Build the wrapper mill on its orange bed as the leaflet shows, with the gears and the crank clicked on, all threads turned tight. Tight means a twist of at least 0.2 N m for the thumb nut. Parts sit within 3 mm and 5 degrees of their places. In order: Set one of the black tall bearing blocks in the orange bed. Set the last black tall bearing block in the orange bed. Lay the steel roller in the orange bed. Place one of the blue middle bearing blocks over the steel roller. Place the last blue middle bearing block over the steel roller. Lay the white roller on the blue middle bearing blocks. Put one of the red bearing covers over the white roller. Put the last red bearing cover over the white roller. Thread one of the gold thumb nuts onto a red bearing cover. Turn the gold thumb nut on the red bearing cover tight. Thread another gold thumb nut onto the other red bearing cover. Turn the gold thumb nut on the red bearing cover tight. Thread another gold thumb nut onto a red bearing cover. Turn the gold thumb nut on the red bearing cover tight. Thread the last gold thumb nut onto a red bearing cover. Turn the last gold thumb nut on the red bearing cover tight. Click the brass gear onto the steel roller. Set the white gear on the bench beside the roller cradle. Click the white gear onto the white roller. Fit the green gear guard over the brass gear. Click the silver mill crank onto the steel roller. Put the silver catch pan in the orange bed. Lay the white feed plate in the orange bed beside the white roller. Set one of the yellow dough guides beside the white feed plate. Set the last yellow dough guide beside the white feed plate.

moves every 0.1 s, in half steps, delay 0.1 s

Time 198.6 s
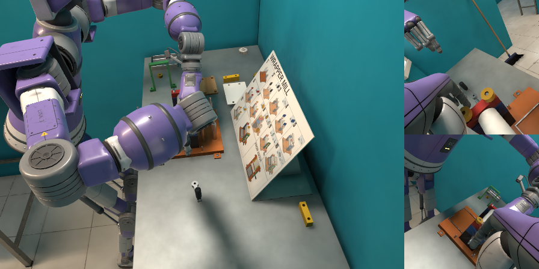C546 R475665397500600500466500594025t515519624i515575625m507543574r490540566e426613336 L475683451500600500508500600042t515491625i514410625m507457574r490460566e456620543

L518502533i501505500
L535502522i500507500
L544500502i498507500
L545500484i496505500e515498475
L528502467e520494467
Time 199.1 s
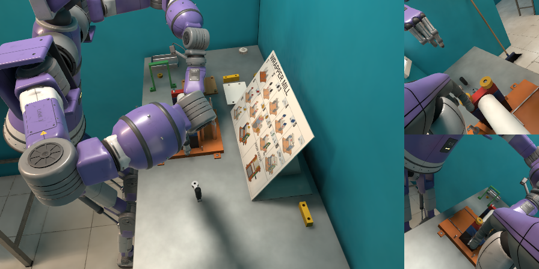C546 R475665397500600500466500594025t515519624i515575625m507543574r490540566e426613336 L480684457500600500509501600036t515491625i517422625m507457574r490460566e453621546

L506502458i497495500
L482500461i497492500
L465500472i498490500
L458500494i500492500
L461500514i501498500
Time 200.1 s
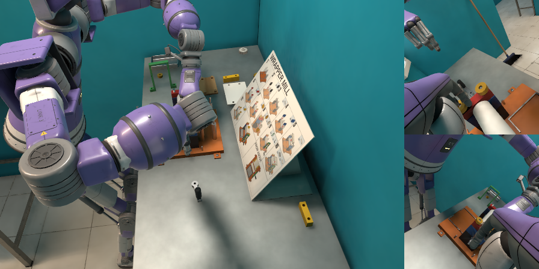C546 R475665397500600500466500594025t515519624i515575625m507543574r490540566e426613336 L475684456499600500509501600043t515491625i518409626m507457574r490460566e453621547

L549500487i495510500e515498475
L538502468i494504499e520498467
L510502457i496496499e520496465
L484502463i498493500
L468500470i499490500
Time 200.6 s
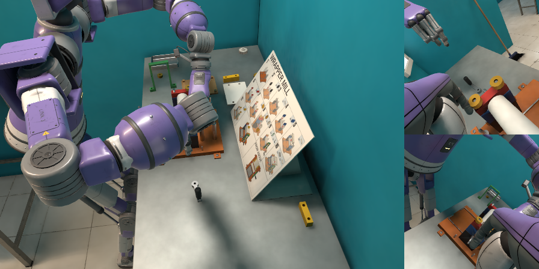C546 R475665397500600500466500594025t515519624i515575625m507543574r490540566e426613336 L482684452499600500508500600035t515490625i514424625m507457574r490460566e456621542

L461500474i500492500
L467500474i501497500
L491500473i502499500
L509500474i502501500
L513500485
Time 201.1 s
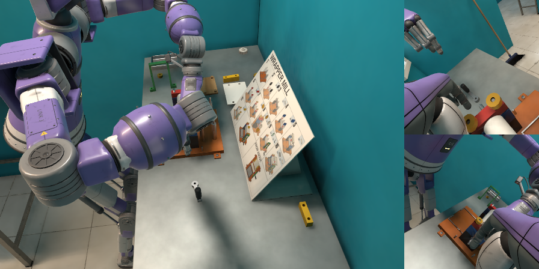C546 R475665397500600500466500594025t515519624i515575625m507543574r490540566e426613336 L477684445500600500508500600040t515491625i515414625m507457574r490460566e459620537

hold
hold
hold
L501500514
L498500528
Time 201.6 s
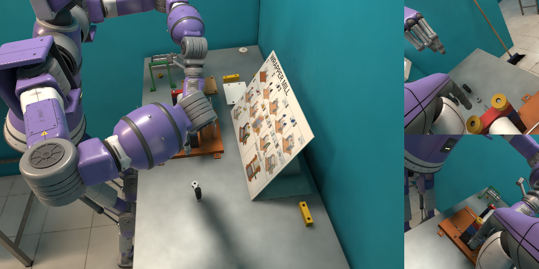C546 R475665397500600500466500594025t515519624i515575625m507543574r490540566e426613336 L478684444500600500509500600040t515491625i515415625m507457574r490460566e459620536

L488500537
L476500539e482490537
L482500541
L498500540i500503501
L518500533
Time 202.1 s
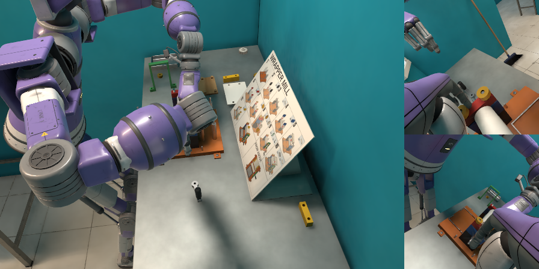C546 R475665397500600500466500594025t515519624i515575625m507543574r490540566e426614336 L474684454500600500509500600042t515491625i516411625m507457574r490460566e454619546

L533500524i499506501
L544500504i498506500
L545500484
L526500465i497499499
L506500456i498495500
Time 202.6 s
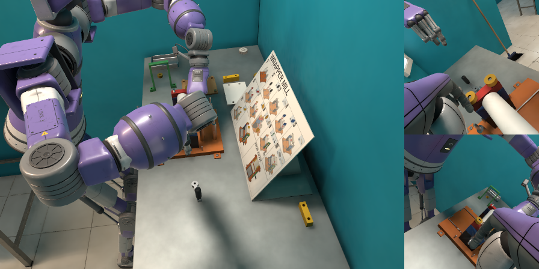C546 R475665397500600500466500594025t515519624i515575625m507543574r490540566e426614336 L482684456499600500509500600036t515491625i516422626m507457574r490460566e455621545

L493500452i498493500e520492463
L487500453i500491500
L480500461i501493500
L475500473i501498500
L481500485i501501500
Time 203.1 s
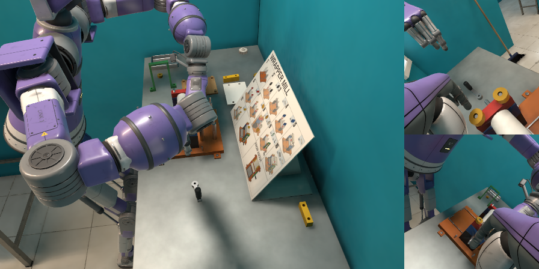C546 R475665397500600500466500594025t515519624i515575625m507543574r490540566e426614336 L479684445500600500508500600040t515490625i514414625m507457574r490460566e459620537

hold
hold
hold
L502500500500472500500t499496500i500505500
L500500500500442500500t499490500i500511500
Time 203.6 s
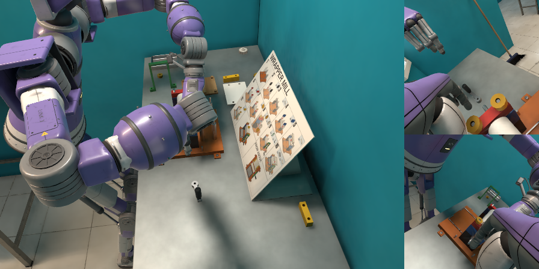C546 R475665397500600500466500594025t515519624i515575625m507543574r490540566e426614336 L478684444500600500501500600038t515490625i515417625m507457574r490460566e459618537

L498500500500428500500t500490500i500512500e491502516
L496500498500422500500t500491500i500505500e487564515
L502500498500414500500t500498500i500505500e488584503
L504500500500406498500t500497500
L504496498500404498500t501498499
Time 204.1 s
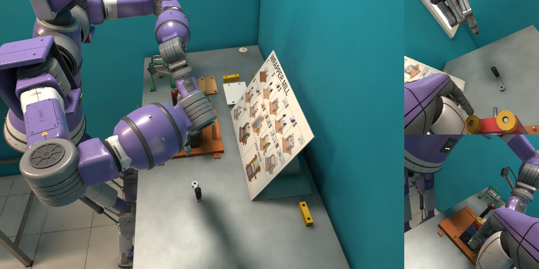C546 R475665397500600500466500594025t515519624i515575625m507543574r490540566e426613336 L477684444499600500442499581022t515480625i515428626m507457574r490460566e457626539

L502500498498434498500t501491498i501508498m500500499r500500498
L502498498t500498500i500502500m500500501r500499500
Lt500494499i501506499m500500499r500500499
Lt500502501i500497501m500500501r500500501
Li500500501
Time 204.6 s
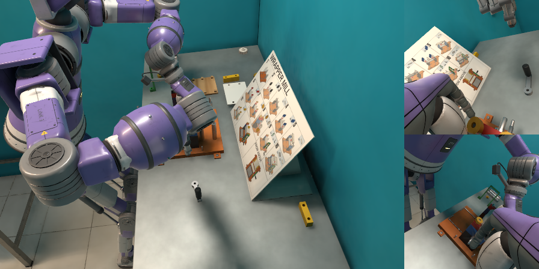C546 R475665397500600500466500594025t515519624i515575625m507543574r490540566e426613336 L478684444501600499416501554015t515475624i516433625m507457574r490460565e458633534

Li500503500
Li500505500
Li500506500
Lt500497500i499500500
Lt501483496i502513495m500500499r500500499
Lt503469489i505527488m500500497r500500497
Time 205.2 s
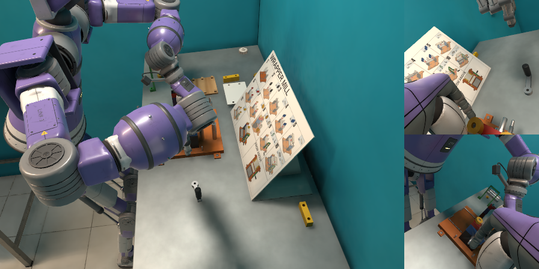C546 R475665397500600500466500594025t515519624i515575625m507543574r490540566e426613336 L478684444501600499416501555013t515475625i515436626m507457574r490460566e458633534

Lt505459481i508537479
Lt505461482i508536480m500500497r500500497
Lt505461482i508537480m500500497r500500497
Lt504461482m500500497
Lm500500497r500500497
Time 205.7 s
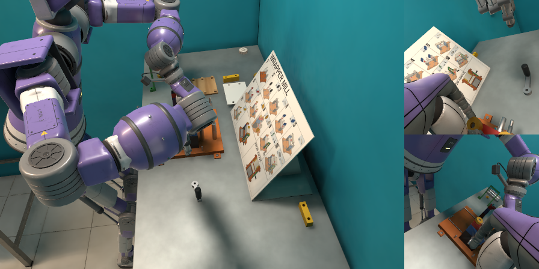C546 R475665397500600500466500594025t515519624i515575625m507543574r490540566e426613336 L477684443500600499416501555007t518470624i516439625m507457570r490460561e458633534

hold
Lt501470487i506530485m500500498
Lt500488496i502512496m499500500r500500501
L504498506t500501500i500499500m500500501
Lt500501500
L502496504t500501500i500499500
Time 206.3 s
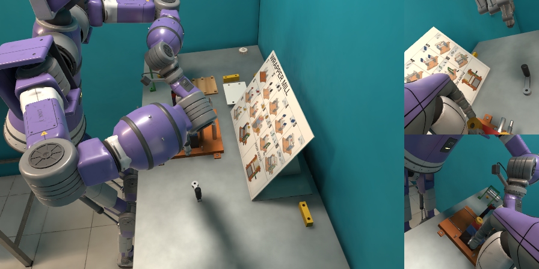C546 R475665397500600500466500594025t515519624i515575625m507543574r490540566e426613336 L478684443500600499416501555010t519472624i516437625m507457568r490460560e458633534

L502494502t499501500i500499500
L502494502t499505500i500496500m500500501r500500501
Lt497507500i499492500m500500502r500500503
L500498500t496506500m499499503r500500504
Lt497502500m499500502r500500504
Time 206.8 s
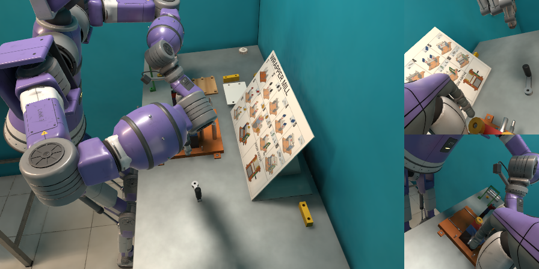C546 R475665397500600500466500594025t515519624i515575625m507543574r490540566e426613336 L478683444501600500416501554021t516479624i515429625m507456570r490460563e458632534

Li500499500m500500502r500500503
L500500500500504500500m500500502
L498504500500532502500m500500502
L498510502500560502500m500500502
L500508502500552500500e492480528
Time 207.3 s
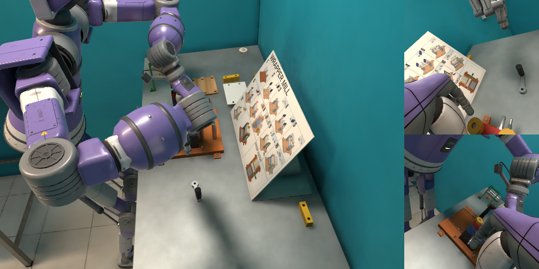C546 R475665397500600500466500594025t515519624i515575625m507543574r490540566e426613336 L477683444500600500425500566022t515479624i515427625m506456573r490460566e457632535

Lm500500501e499486512
hold
hold
Lt500498500i500502500
Lt500495500i500505500
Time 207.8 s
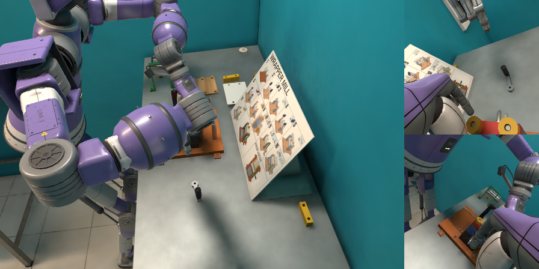C546 R475665397500600500466500594025t515519624i515575625m507543574r490540566e426613336 L477684444500600500437500578022t515479624i515427625m506457574r490460566e457629538

hold
Lt500496500i500505500
Lt500497500i500505500
Lt500497500i500505500
Lt500496500i500505500
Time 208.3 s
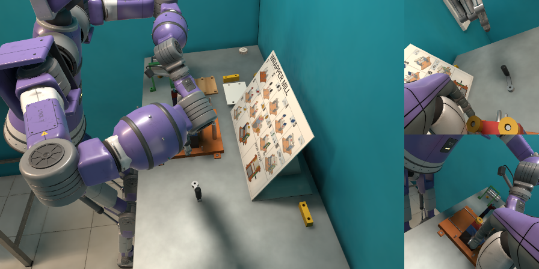C546 R475665397500600500466500594025t515519624i515575625m507543574r490540566e426613336 L478684444500600500437500577011t515472624i515435626m506457574r490460566e457629538

Lt500496500i500501500
Lt500495499i501507498
Lt502480493i504522492m500500498r500500498
Lt504466485i507535483m500500497r500500497
Lt505462481i508538479m500500497r500500497
Lt505461481i508539479m500500497r500500497
Lm500500497r500500497
Lt505462481m500500497r500500497
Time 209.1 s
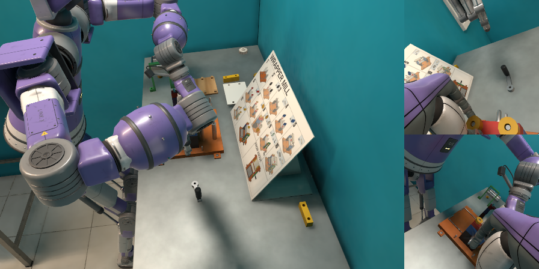C546 R475665397500600500466500594025t515519624i515575625m507543574r490540566e426613336 L478684444500600500437500577007t515469624i515437625m506456571r490460562e457629538

L500500500m500500497r500499497
hold
L500500500500502500500m500500497r500499497
L500500500500514500500
L500500500500530500500m500500497r500499498
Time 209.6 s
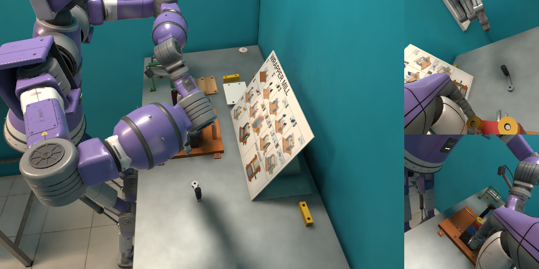C546 R475665397500600500466500594025t515519624i515575625m507543574r490540566e426613336 L477684444500600500437500578007t515469624i515437625m507456566r490459558e457629539

L500500500500538500500
L500500500500540500500
L500500500500540500500i508539478m500499499r500499500
L500500500500540500500
L500500500500540500500
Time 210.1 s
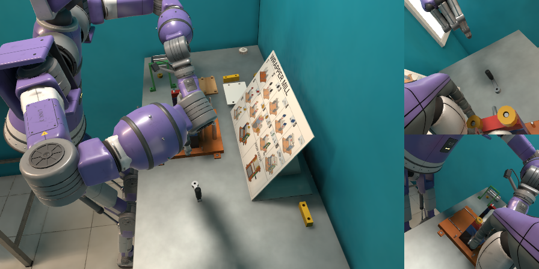C546 R475665397500600500466500594025t515519624i515575625m507543574r490540566e426613336 L478684444500600500465500594007t516469624i515437625m507456563r490457556e457625540

L500500500500540500500
L498500500500540500500
L498500500500540500500
L498500500500540500500
L498500500502540500500
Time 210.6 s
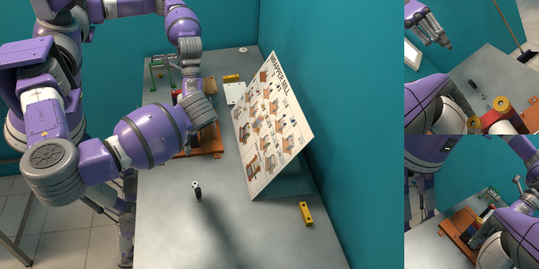C546 R475665397500600500466500594025t515519624i515575625m507543574r490540566e426613336 L478684444500600499499501600008t516469624i515437625m507455563r490457556e458625538

L498500500502540500500
L498500500500540500500e509506474
L500500500500540500500
L500500500500540500500
L498500500500540500500
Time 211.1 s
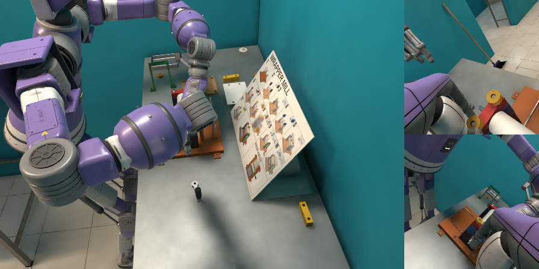C546 R475665397500600500466500594025t515519624i515575625m507543574r490540566e426613336 L478684444500600499534501594008t516469624i515437625m507455563r490457556e460627533

L498500500502538500500
L498500500502540500500
L498500500500540500500
L498500500500540500500
L498500500502538500500e510494462
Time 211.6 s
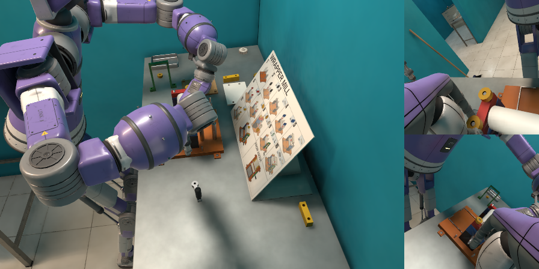C546 R475665397500600500466500594025t515519624i515575625m507543574r490540566e426613336 L478684444499600499568501574008t516469624i515437625m507455563r490457556e462630522

L498500500502540498500
L498500500500540498500
L498500502500540500500
L498500502502540500500t501462481
L498500502502540500500
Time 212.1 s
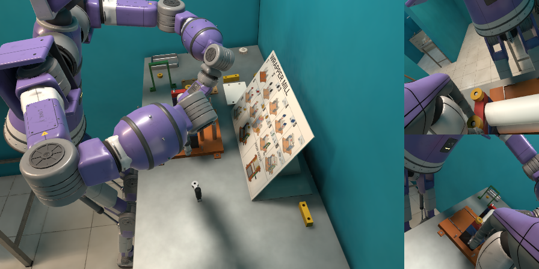C546 R475665397500600500466500594025t515519624i515575625m507543574r490540566e426613336 L478684444499600499589501545008t518469624i515437625m507455563r490457556e464629512

L498500502502540498500
L498500502502532498500e504490470
L498500502502520500500
L500500502502514500500
L498500502500514500500
